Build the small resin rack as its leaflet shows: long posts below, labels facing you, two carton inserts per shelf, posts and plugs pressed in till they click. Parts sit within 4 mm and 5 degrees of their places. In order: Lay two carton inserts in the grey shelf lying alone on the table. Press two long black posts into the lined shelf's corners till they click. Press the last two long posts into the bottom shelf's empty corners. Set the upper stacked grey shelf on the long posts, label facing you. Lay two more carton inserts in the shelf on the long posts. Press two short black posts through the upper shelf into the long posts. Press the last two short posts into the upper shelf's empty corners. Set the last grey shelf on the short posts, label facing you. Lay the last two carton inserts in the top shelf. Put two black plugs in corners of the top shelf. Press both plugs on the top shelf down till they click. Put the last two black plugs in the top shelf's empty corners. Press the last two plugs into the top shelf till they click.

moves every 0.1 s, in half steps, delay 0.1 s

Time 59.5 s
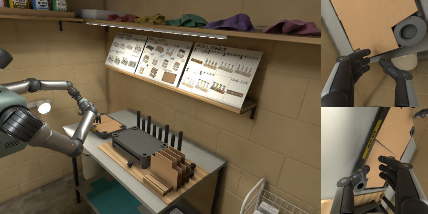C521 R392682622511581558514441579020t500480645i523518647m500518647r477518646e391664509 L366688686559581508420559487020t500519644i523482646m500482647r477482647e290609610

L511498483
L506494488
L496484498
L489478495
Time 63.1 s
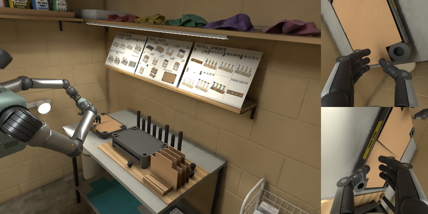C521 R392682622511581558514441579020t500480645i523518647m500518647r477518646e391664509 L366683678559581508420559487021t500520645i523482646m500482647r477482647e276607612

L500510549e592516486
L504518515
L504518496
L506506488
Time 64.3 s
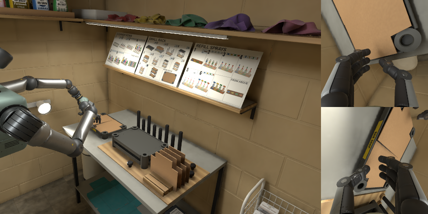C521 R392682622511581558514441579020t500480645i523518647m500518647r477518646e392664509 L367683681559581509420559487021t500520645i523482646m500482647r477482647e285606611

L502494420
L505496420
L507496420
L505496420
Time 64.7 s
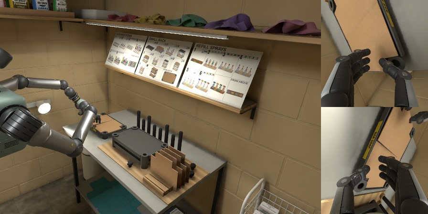C521 R391682622511581558514441579020t500480645i523518647m500518647r477518646e392664509 L367682665558581509420559488021t500520645i523482646m500482647r477482647e269605612

L502496429
L500498442
L502498465
L501498485
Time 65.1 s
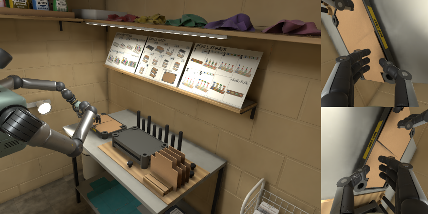C521 R391682621511581558514441579020t500480645i523518647m500518647r477518646e392664509 L368682651558581509420559488021t500520645i523482646m500482647r477482647e261606611

hold
L500498496498500499500
hold
hold
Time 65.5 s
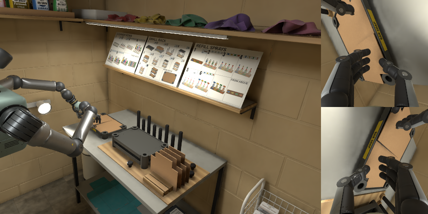C521 R392682622511581558514441579020t500480645i523518647m500518647r477518646e392664509 L368682650559581509420559487021t500520645i523482646m500482647r477482647e260606611

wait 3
L502496496
hold
hold
L498498521
L495500549
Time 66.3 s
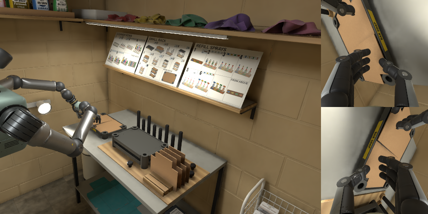C521 R392682621511581558514441579020t500480645i523518647m500518647r477518646e392664509 L368682651559581508420559487021t500520645i523482646m500482647r477482647e260606611

L494502573
L494502587
L493500590502500501500
L492500592
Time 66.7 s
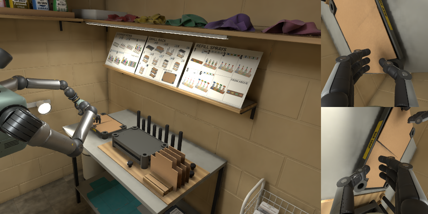C521 R392682622511581558514441579020t500480645i523518647m500518647r477518646e392664509 L367683668559581508420559487021t500520645i523482646m500482647r477482647e268606612

L494502582
L494506573e609510488
L497512546e585516487
L504516515
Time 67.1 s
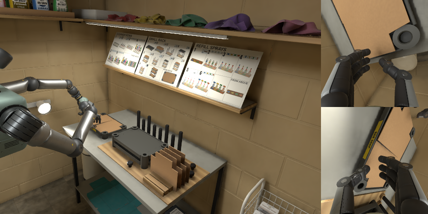C521 R392682622511581558514441579020t500480645i523518647m500518647r477518646e392664509 L366685686559581508420559487021t500520645i523482646m500482647r477482647e288607611

L504518493
L507506486
L508498484
L511498483
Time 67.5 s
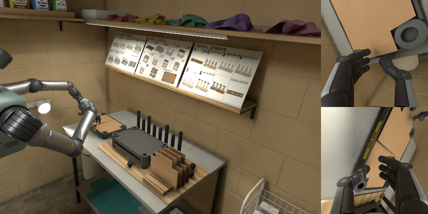C521 R391682622511581558514441579020t500480645i523518647m500518647r477518646e391664509 L367688685559581508420559487021t500520645i523482646m500482647r477482647e292610610

L504492493
L492482503
L488476492
L495474470
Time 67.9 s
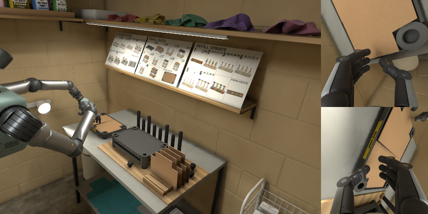C521 R392682622511581558514441579020t500480645i523518647m500518647r477518646e391664509 L367686685558581508420559487021t500520645i523482646m500482647r477482647e291609610

L498480445
L501488427
L502492420
L504496417
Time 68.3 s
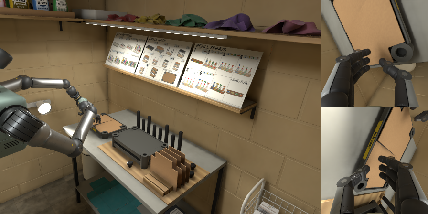C521 R391682622511581558514441579020t500480645i523518647m500518647r477518646e391664509 L367682673558581509420559487021t500520645i523482646m500482647r477482647e276605612

L505496420
L505496420
L502496429498502499500
L503496441
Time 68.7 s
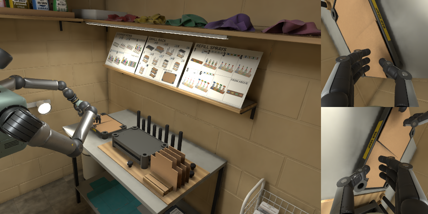C521 R392682622511581558514441579020t500480645i523518647m500518647r477518646e391664509 L368682656558581509420559488021t500520645i523482646m500482647r477482647e264606612

L501498462
hold
hold
R518500513499494502500 L511498514499508502500
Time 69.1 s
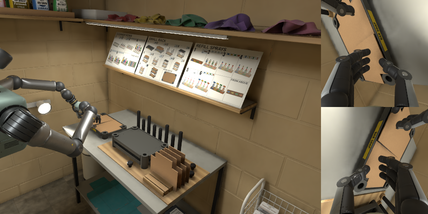C521 R392682622511581558514441579020t500480645i523518647m500518647r477518646e391664509 L368682650559581508420559488021t500520645i523482646m500482647r477482647e260606611

R538500531497486501500 L520498535500516504500
R556500544494480499500 L530498551501522507500
R567502554493476501500 L535500560500526509500
R563508552493478501500 L534506557501526507500
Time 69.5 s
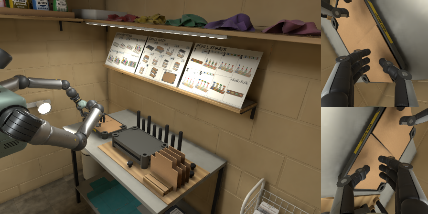C521 R401683630505583556504444583020t500480645i523518647m500518647r477518646e396657514 L373682659556583500417556498021t500520645i523482646m500482647r477482647e271605612

R554516540496482500500 L526512547502520505500e632500483
R531522522498488499500 L513516527503512504500e593508480
R512524504 L504516509e547514488
R502518492 L497514496
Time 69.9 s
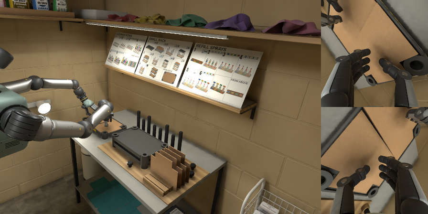C521 R410688638498585553495447585020t500480645i523518647m500518647r477518646e402642522 L378686667553585493416553509021t500520645i523482646m500482647r477482647e295605609

R505504489
R508500488 Lt500501500
R509498487 Lt500502500
R509498487
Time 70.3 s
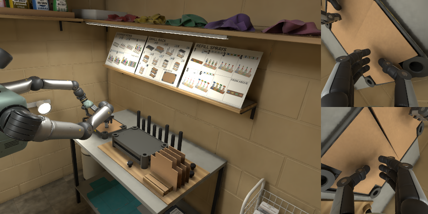C521 R411689636498585553495447584020t500480645i523518647m500518647r477518646e402643521 L378687667553585494416553509019t500518645i523482646m500482647r477482647e296606609

R508498488 Lt500503500
R508498488
R508498488 L500500496
L502500492t500503501
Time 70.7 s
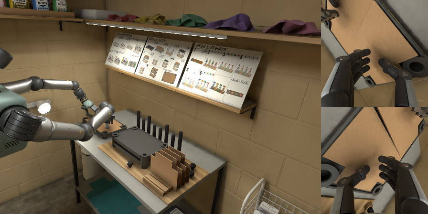C521 R413689634498585553495447584020t500480645i523518647m500518647r477518646e403645519 L378687667553585494416553509019t500518644i523482646m500482647r477482647e296606609

R497498496 L505502489
R496498500 L506502488
R496496500 L508498488t500500501
R496496498 L506498488t500499500
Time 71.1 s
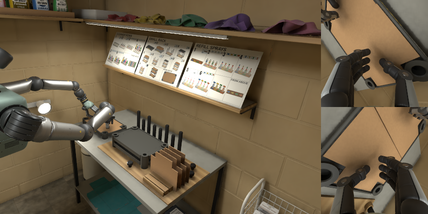C521 R413689634498585553495447584020t500480645i523518647m500518647r477518646e404645519 L379688666553585494416553509021t500521645i523482646m500482647r477482647e296606609

L507500486t500499500
R498498499 L506500488
R498496499 L508498488
R499484497 L505486491
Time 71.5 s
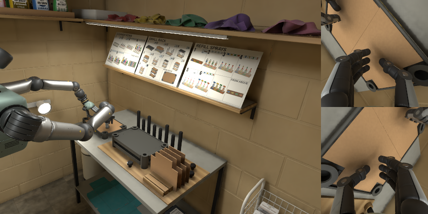C521 R413689635498585553495447584020t500480645i523518647m500518647r477518646e403645520 L381688664553585494416553509021t500520645i523482646m500482647r477482647e295606609

R496468494 L499470493
R478464482502508501500 L485466481499492497500
R455468469504516500500 L468474461498482495500
R434482458507524499500 L454484450499476493500
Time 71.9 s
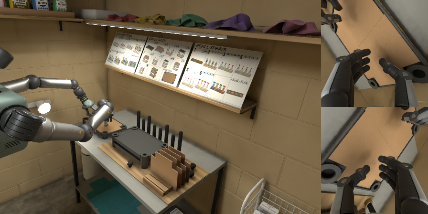C521 R410684632500584554499446584020t500480645i523518647m500518647r477518646e402646519 L379684662554584496416554505021t500520645i523482646m500482647r477482647e290604611

R425492453507528499500 L449492445499474493500
R434500458506526501500 L458498450501476494500
R450502466506520501500 L470498458501480494500
R474502480 L486498475
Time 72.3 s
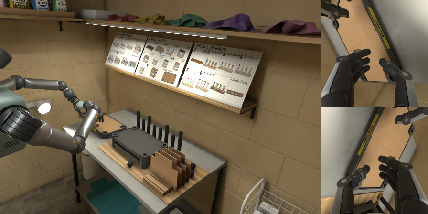C521 R395682624511581558514441580020t500480645i523518647m500518647r477518646e394661512 L369682652558581507419558490021t500520645i523482646m500482647r477482647e265606612

R490500493500504500500 L496498491498498499500
hold
L499500497500500500500
hold
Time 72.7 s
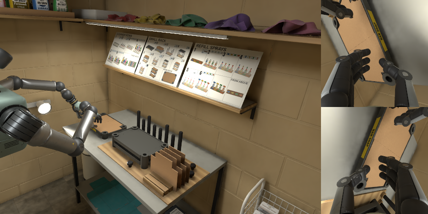C521 R393683623513581557517441579020t500480645i523518647m500518647r477518646e393663510 L368682650558581508420559488021t500520645i523482646m500482647r477482647e260607611

hold
R525482490508512506500 L517482497495488493500e508494502
R555468485517524511500 L534468499488476485500e508500502
R580468480523536516500 L547468497482466478500
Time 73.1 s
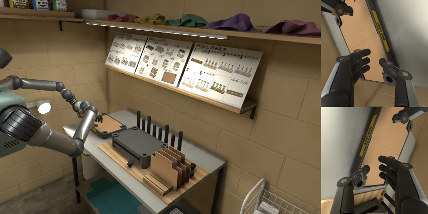C521 R396680622515579560523438575020t500480645i523518647m500518647r477518646e393664509 L370679650561579510424562481021t500520645i523482646m500482647r477482647e260607611

R589478480528542521500 L553480498480460474500
R593482480530544520500 L556484499478458473500
R594484478530546520500e560506443 L556484499479458471500
R591482479532544521500e553502448 L555482498479458471500
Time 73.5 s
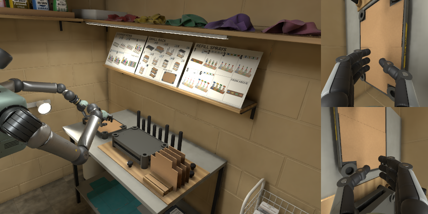C521 R416675618525568569553431549020t500480645i523518647m500518647r477518646e402668498 L382675651571568517446568450021t500520645i523482646m500482647r477482647e261611611

R593480480534542522500e542502452 L555482497477460470500
R593482480534538522500e531504457 L555484498476464468500
R593484480535536524500e522506462 L555484501474464467500
R594482478539536524500 L556484499473466464500
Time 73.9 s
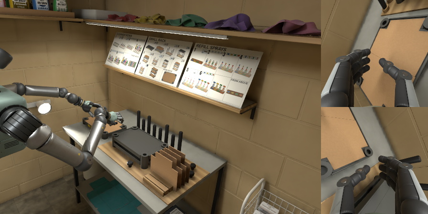C521 R437671614536556575575435512020t500480645i523518647m500518647r477518646e411669487 L394671651578556528480564426021t500520645i523482646m500482647r477482647e265618610

R594482478539536524500 L557482498473468464500
R596484479539536524500 L557484498472468463500e538542490
R590484481539532524500 L556484499473468464500e544540489
R576486482535528520500 L547488499478472469500e539536489
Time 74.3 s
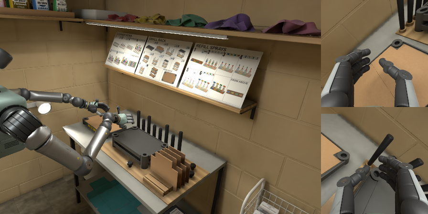C521 R458668610548541578584452474020t500480645i523518647m500518647r477518646e412671481 L407668652583541537516547413021t500520645i523482646m500482647r477482647e272627609

R558488487526522515500 L536488496483480476500e535534488
R530492493514512507500 L517490497491490487500e519516494
Le510504498
hold
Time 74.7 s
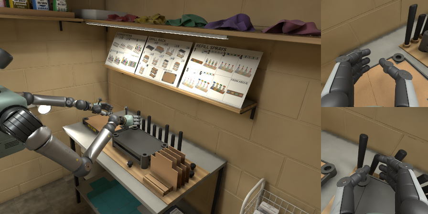C521 R469666608554533577583466456020t500480645i523518647m500518647r477518646e411673481 L414666652584534543533533411021t500520645i523482646m500482647r477482647e278633607

R496498498500500500500 L499498497
B500500499
B500500489
B500499472
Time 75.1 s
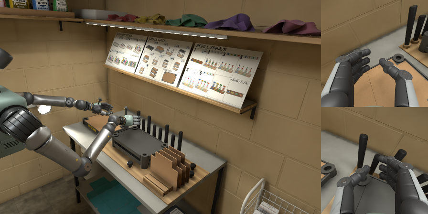C521 R469666607555533577583466456020t500480645i523518647m500518647r477518646e410673481 L414666652584533543532533411021t500520645i523482646m500482647r477482647e278633607

L502498496 B501498456
B501497449
B501497449
B500498462
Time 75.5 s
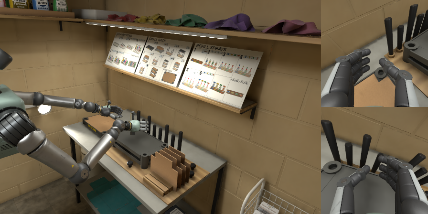C521 R487666584564533569576466445020t500480645i523518647m500518647r477518646e411673468 L438666635589533531520533408021t500520645i523482646m500482647r477482647e295633609

B500499479
hold
hold
hold
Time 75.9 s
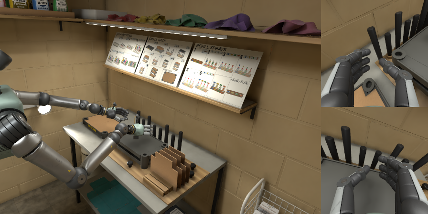C521 R492665574568533565573466441020t500480645i523518647m500518647r477518646e411673460 L447666628590533527515533407021t500520645i523482646m500482647r477482647e305633610

hold
hold
hold
hold
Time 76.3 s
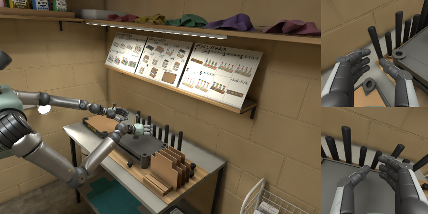C521 R492666574568533565573466441020t500480645i523518647m500518647r477518646e411673461 L447666628590533527515533407021t500520645i523482646m500482647r477482647e305633610

R526496488515508505500 L513492497488492487500t500501500i500499501r500499500
R555492481532516512500t500496500i500504500m500504500r500504500 L529486497476484477500t500504500i500496501m500496500r500496500
R566492475540516514500t500492500i500508500m500508500r500507500 L537486494470480471500t500508500i500492500m500493500r500492500
R565490473539516511500t500490500i500509500m500509500r500509500 L538484492472482470500t500509500i500491500m500491500r500491500
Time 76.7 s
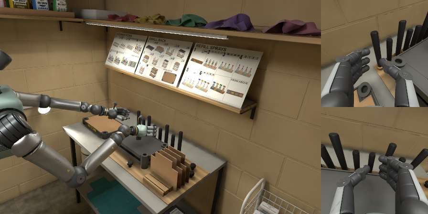C521 R500664572571527565570480432023t500479645i523520647m500520647r477520646e410673462 L451664628592527530525520405024t500522645i523480647m500480647r477480647e307636608

R550490476531512509500i500507500m500507500 L530488493479486476500
R533490483523508507500 L521490495484490483500
R516494490 L509492496
R504496497
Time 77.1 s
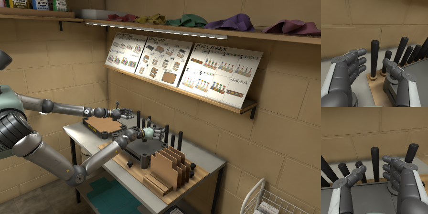C521 R511663568575518564565500424039t500471645i523527647m500527647r477527647e408673465 L457662627592518535536500407039t500529645i523472647m500473647r477472647e313643602

R499496497500502500500 L499496497501500498500
R499498497
hold
R498498499 L498498499
